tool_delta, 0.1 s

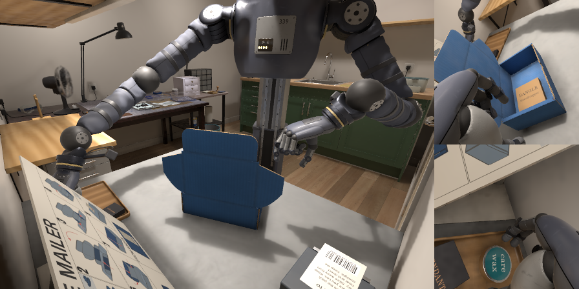R -387 410 442, -10 99 0, 0 0 -100, 67, tips 15 6 124, 24 88 125, 6 88 125, -10 40 66, -21 39 60. L 196 259 515, -16 99 2, 97 16 -16, 34, tips 15 -13 124, 15 -81 125, 6 -43 74, -10 -40 66, -22 -39 59. Base. Camera 440, 0 39 92, 100 0 0

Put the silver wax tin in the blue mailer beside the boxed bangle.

R501501511500500500499t500500500i500500500m500500500r500500499l500500500 L500500500t500500500i500500500m500500500r500500500l501500499 B500500500
